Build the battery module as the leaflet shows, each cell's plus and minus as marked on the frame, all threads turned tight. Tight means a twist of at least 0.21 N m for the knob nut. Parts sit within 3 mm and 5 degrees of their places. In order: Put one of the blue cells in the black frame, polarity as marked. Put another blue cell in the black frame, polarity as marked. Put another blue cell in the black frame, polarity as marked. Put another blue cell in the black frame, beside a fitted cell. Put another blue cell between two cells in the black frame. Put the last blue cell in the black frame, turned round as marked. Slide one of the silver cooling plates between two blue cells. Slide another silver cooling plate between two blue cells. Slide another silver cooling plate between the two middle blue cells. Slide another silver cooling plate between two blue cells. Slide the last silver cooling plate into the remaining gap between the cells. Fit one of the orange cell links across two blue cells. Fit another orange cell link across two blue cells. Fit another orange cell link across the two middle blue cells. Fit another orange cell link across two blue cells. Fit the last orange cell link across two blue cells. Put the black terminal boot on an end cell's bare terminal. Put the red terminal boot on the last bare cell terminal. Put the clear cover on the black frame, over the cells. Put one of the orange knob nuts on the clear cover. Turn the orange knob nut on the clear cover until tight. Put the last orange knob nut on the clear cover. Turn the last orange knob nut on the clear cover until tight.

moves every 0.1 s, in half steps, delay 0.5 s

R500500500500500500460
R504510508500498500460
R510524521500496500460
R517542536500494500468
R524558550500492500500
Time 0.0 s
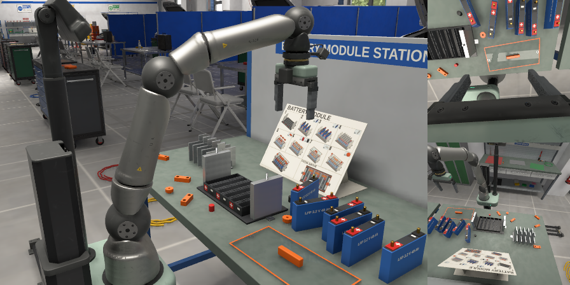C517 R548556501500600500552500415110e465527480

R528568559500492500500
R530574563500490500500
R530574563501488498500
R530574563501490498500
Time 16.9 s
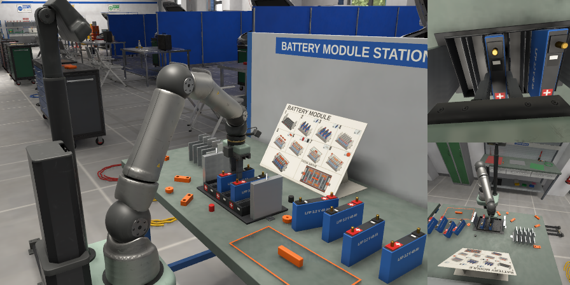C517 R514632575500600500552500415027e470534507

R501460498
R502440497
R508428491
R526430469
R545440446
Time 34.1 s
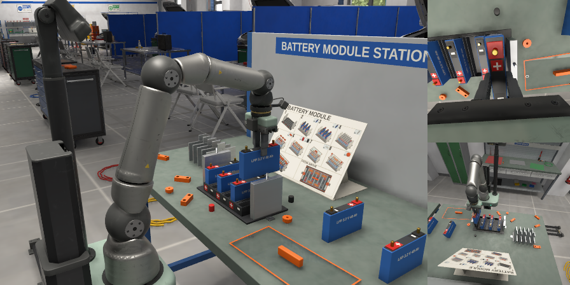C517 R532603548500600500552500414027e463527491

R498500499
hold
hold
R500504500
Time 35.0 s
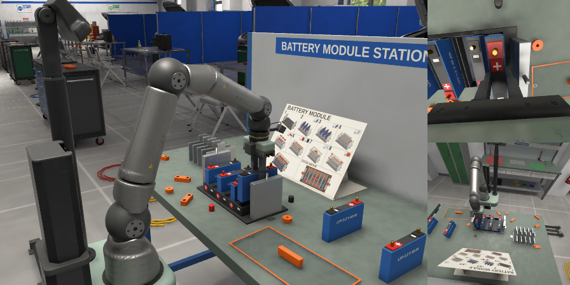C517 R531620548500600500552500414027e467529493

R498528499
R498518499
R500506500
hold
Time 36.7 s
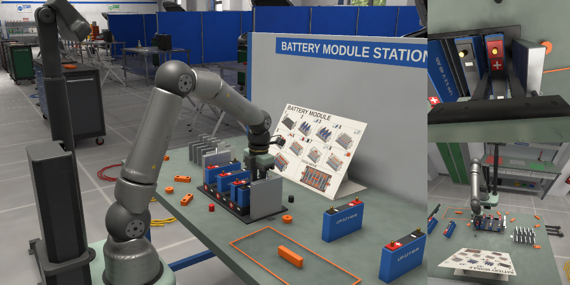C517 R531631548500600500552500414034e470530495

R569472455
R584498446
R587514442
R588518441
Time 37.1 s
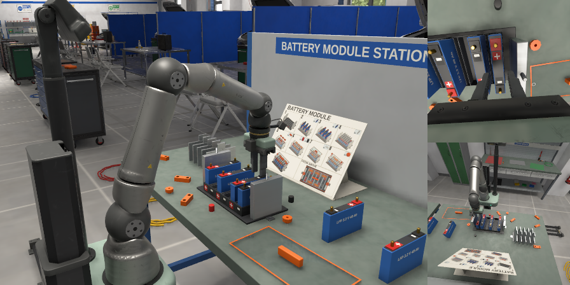C517 R532615548500600500552500414034e466528492

R588520441
R587520442
R587520442e562534486
R587518442
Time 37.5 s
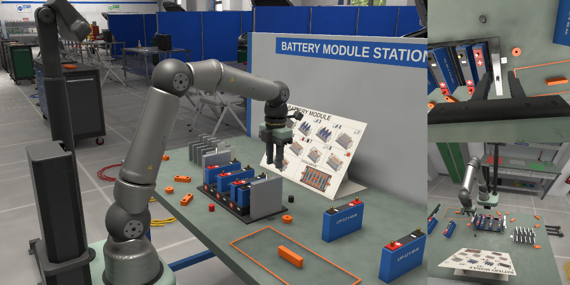C517 R545608539500600500552500414034e471530491

R587520442
R580522448
R569524455
R548526467
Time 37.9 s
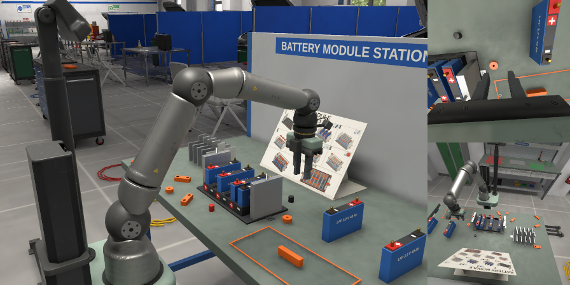C517 R565612525499600500552500414034e484536491

R527524482
R510512492
R503504499
hold
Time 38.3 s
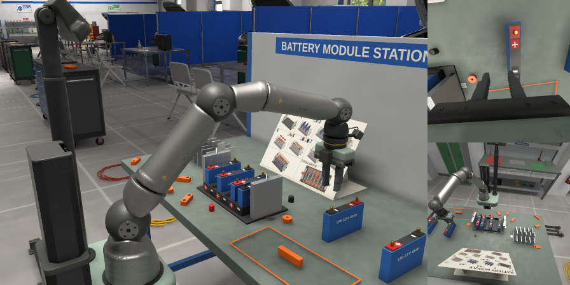C517 R584617513499600500552500414034e498545488

R500500500
R500502500500498500508
R500516500
R499534502
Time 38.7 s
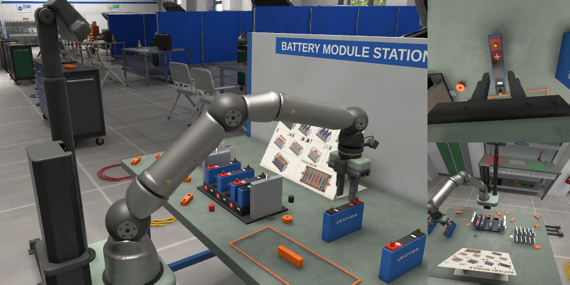C517 R591621508499600500552500414034e504550487

R499542502
R500542500
R500538500
R500530500
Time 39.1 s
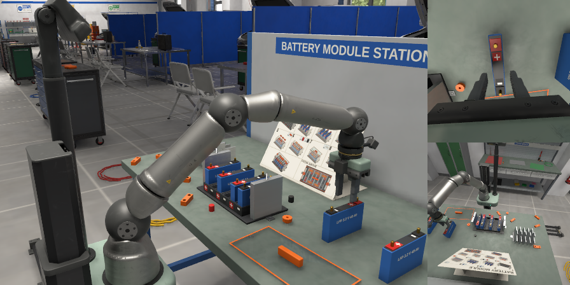C517 R591622508500600500552500415042e504550487

R500516500
R500504500
hold
hold
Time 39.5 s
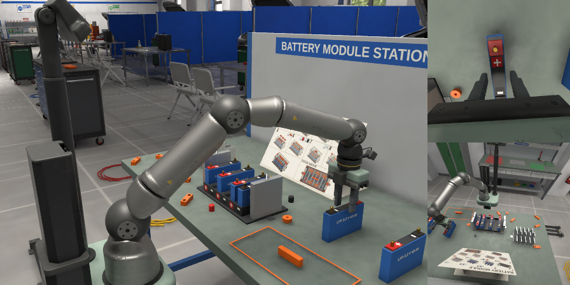C517 R591631508500600500552500415042e505552487

R500500500500500500460
R500500500500500500460
R500500500500500500467
hold
R500488500
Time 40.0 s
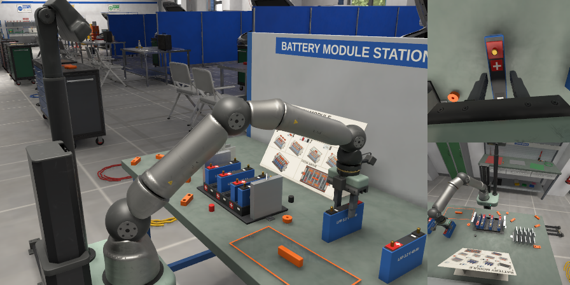C517 R591634508500600500552500415042e506552487

R500468500
R500434500
R500402500501500498500
R500388500
R500386500
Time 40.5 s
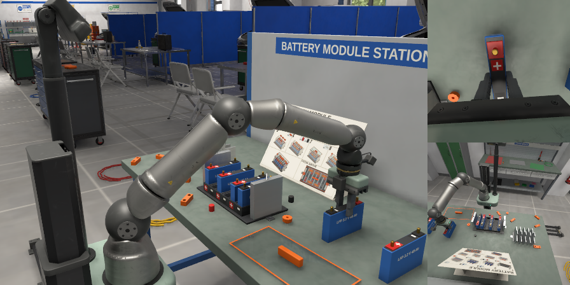C517 R591634508500600500552500415027e506552487

R493392507
R478398519
R455416535
R433446554
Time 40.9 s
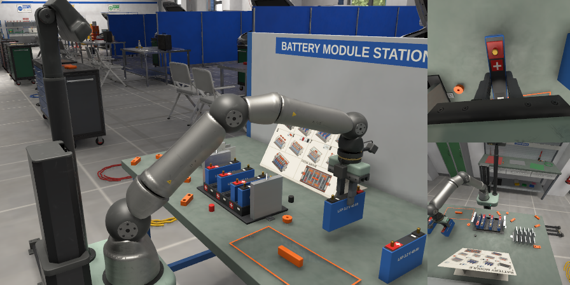C517 R591622508499600500552500415027e504550487

R421472565
R417486567
R417492567
R416492569
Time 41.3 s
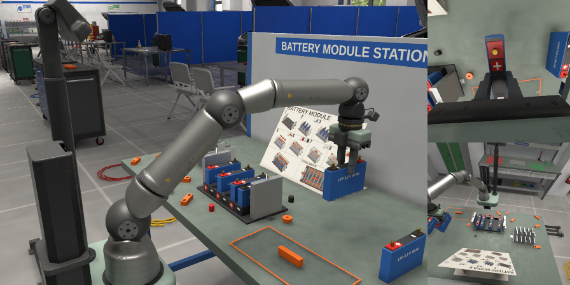C517 R589598510500600500552500415027e501548488

R416492569
R416492569
R416492569
R417494567
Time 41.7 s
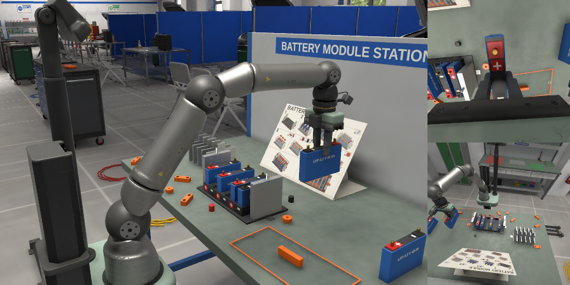C517 R572592523500600500552500415027e488538491

R417494567
R417492567
R418500565
R421518565
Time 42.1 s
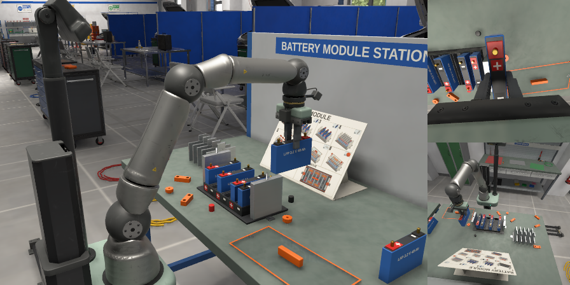C517 R553591539500600500552500415027e475532493

R436546553
R459574533499500502500
R479588513
R492588504
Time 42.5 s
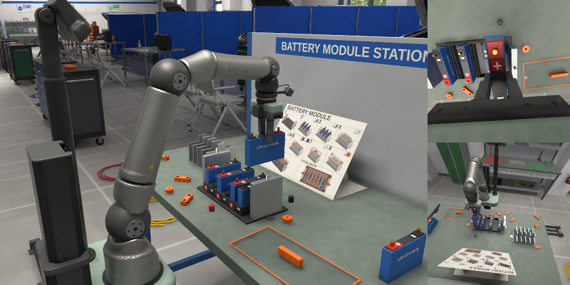C517 R535591554500600500552500415027e467529494

R497572501
R501550498
R501526498
R501508498
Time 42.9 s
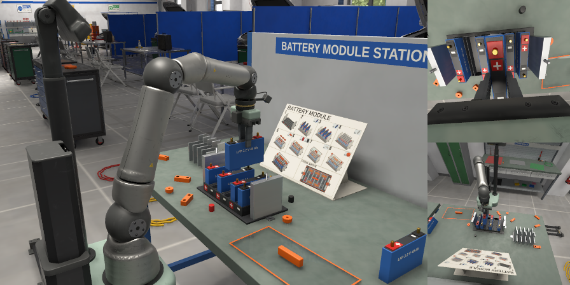C517 R521601566500600500552500415027e463529497

hold
hold
hold
R500504500
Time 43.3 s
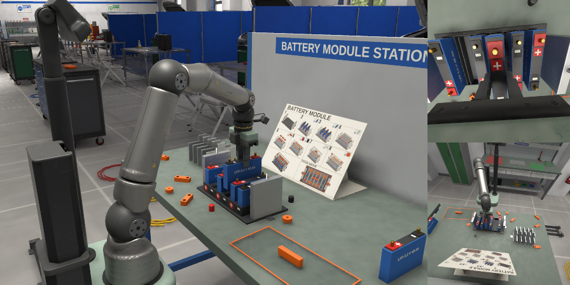C517 R520619566500600500552500415027e466530500

R500514500500502500500
R500518500
R498518499
R498526499
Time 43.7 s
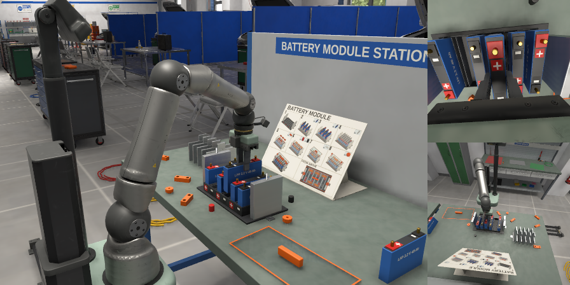C517 R520620566500600500552500415027e467531500

R500530500
R500528500
R498520499
R498508499
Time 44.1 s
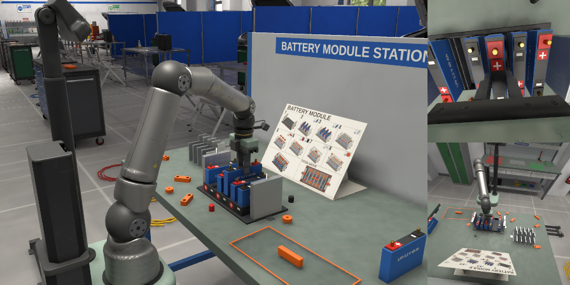C517 R520624566500600500551500414027e468531501

R500498500
hold
hold
R500500500500500500510
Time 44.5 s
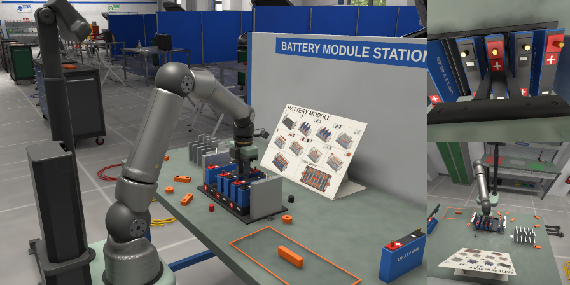C517 R520632566500600499551500414027e470532503

R500500500500500500507
hold
hold
R498498499
R500480500
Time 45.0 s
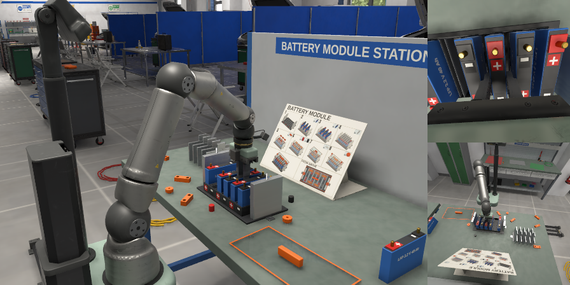C517 R520632566500600500551500414028e470533503

R500458500
R503436495500502500500
R509422489500508500500
R528424468500526500500
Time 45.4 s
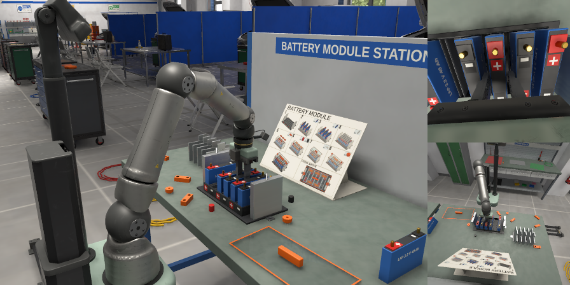C517 R520632566500600500551500414034e470533503

R547438447499546502500
R560462432499560504500
R567482425499566504500
R572496421501568503500
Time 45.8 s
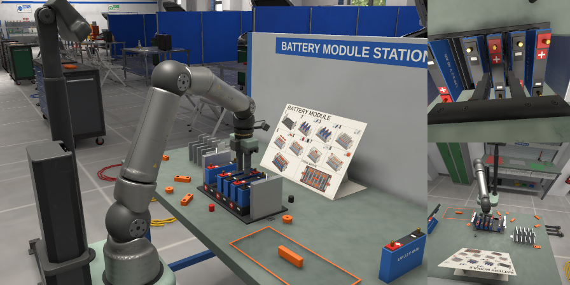C517 R520621566500600500550500413034e467531501

R572506421501568503500
R571508422501568503500
R571508422501568503500
R570508420501568503500
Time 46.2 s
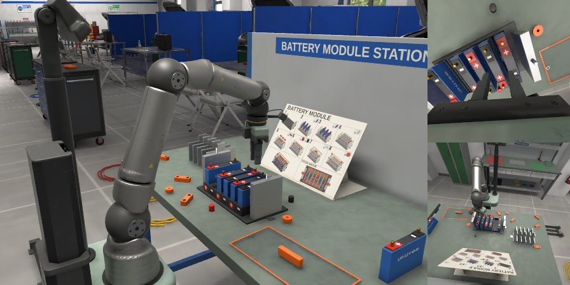C517 R531610553498600500515500401034e466529496

R572508421501568503500
R573508423502568501500
R571510422502568501500e543518486
R572508421502566501500
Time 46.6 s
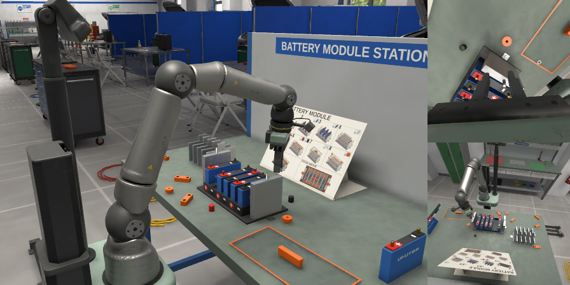C517 R547610536496600502462500407034e471530494

R572508421503566499500
R571508422503568499500
R574508422503568499500
R574510422503568499500
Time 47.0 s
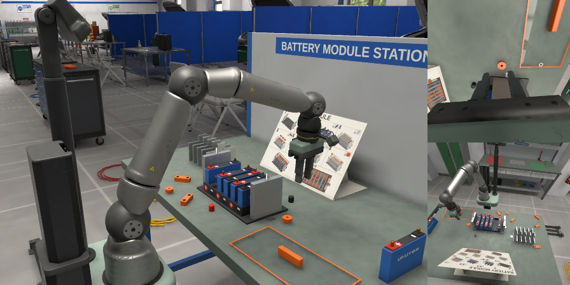C517 R564612518496600505420500440034e479534492

R571508422503568499500
R574506422503568499500
R574508422502568497500
R572512421502568497500
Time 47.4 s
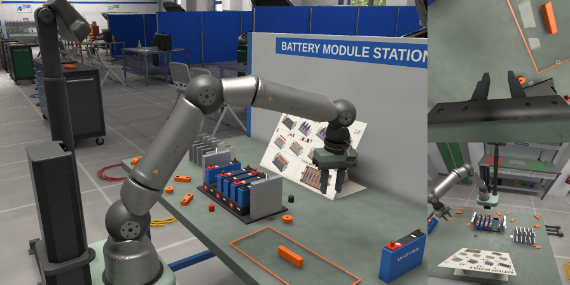C517 R580614500499600509401500489034e490539489

R570512424502564497500
R562514433501556498500
R550514447501546498500
R534518463501532498500
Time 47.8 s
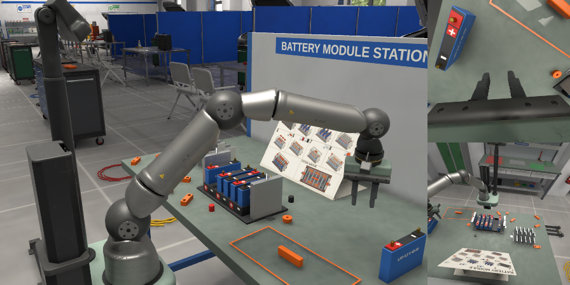C517 R596616482504599510409499541034e503549485

R520518477499518497500
R508508491499508497500
hold
hold
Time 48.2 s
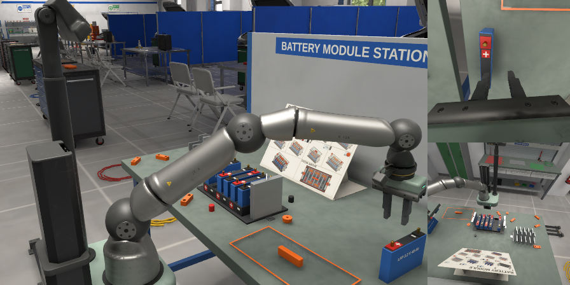C517 R611618467510599508437500578034e515562479

R500500500
R500504500500500500508
R500518500
R500532500
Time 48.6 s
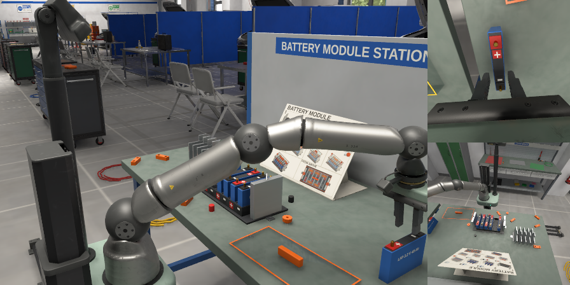C517 R615621462512599507447500585034e519568476

R500542500
R500544500
R500538500
R500528500
R500516500
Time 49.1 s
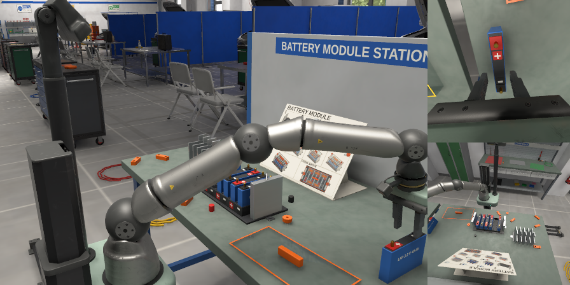C517 R615624462512599507447500585042e519567476

hold
hold
hold
R500500500500500500460
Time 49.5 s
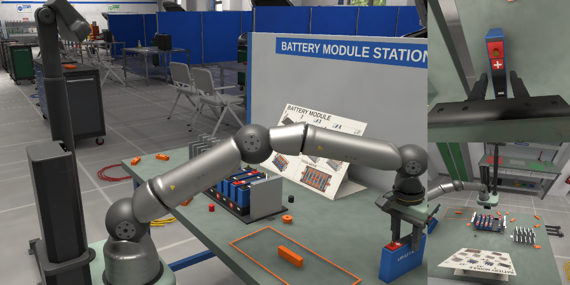C517 R615633462512599507447500585042e519568477

R500500500500500500460
R500500500500500500460
R500500500500500500490
R500488500500500500490
R499466502500498500490
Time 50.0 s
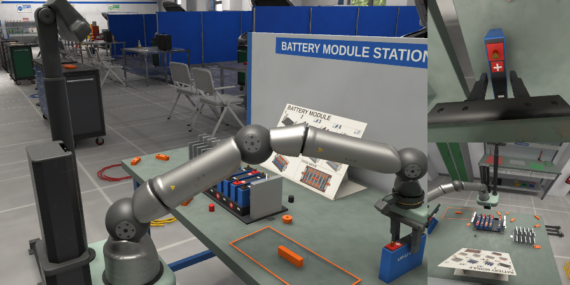C517 R615634462512599507447500585042e520569477

R491436511500492500500
R476412525500482500500
R462412547499468497500
R446426563501456498500
R436444575500448500500
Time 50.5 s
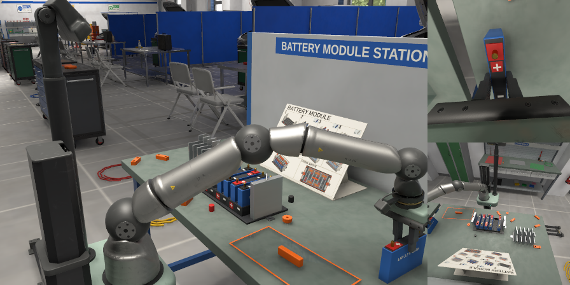C517 R615634462512599507447500585027e520568478

R433458578500444500500
R430466580500442500500
R430470580500442500500
R427472584502440501500
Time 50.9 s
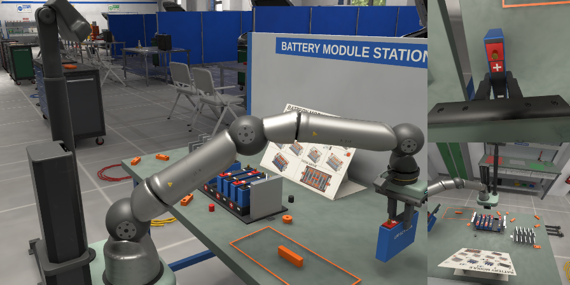C517 R610618468511599509435500576027e514561479

R428472582502440501500
R430474580500442500500
R428474582500442500500
R428472582500440500500
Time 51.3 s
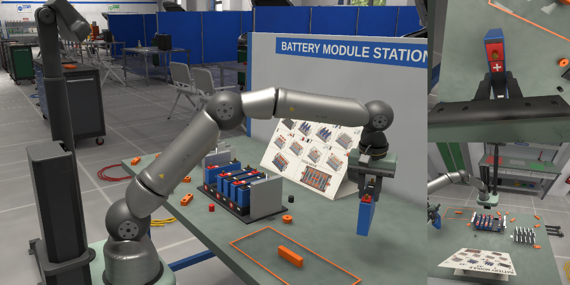C517 R595609485506599512410501543027e501547485

R428472579500440500500
R428472579502442501500
R430472580501442503500
R431474579499442502500
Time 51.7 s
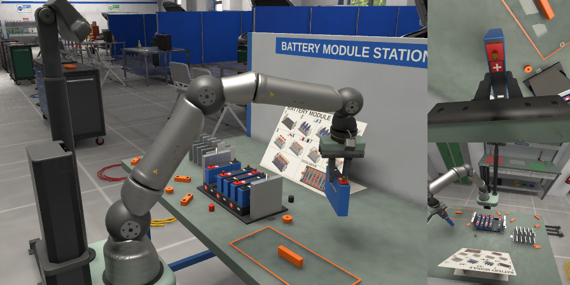C517 R579604503500599514400501498027e489539489

R430474580500442500500
R428472579500442500500
R431472579502440501500
R431474579502440501500
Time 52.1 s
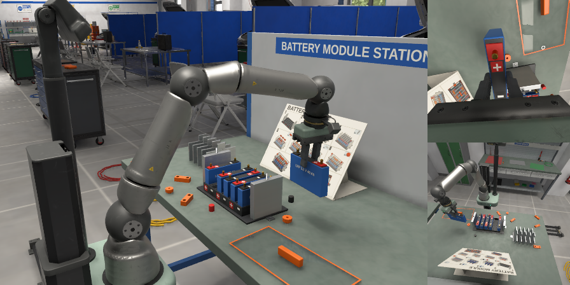C517 R563599522494599513412501453027e479534491

R431474579500442500500
R430472580500442500500
R431474579502442501500
R433480578502442501500
